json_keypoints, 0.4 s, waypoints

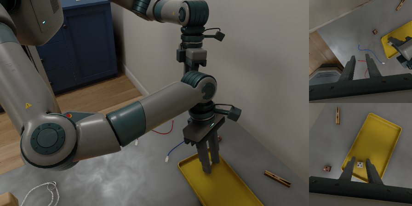R 720 -425 24, 30 -25 -92, -64 -77 0, 36. L 654 -219 108, 8 -30 -95, 24 -92 31, 35. Camera 549 -760 583, -2 72 -70, 100 6 4
{"right": {"points": [684.3, -395.3, 134.4, 738.0, -403.9, 23.8, 701.8, -447.0, 23.9]}, "left": {"points": [644.2, -183.0, 222.3, 660.4, -244.3, 116.8, 647.1, -194.0, 99.7]}}

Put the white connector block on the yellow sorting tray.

{"right": {"points": [684.6, -395.9, 158.9, 742.0, -399.8, 48.2, 698.2, -452.1, 48.3]}, "left": {"points": [644.1, -182.9, 222.3, 660.3, -244.2, 116.8, 647.0, -193.9, 99.7]}}
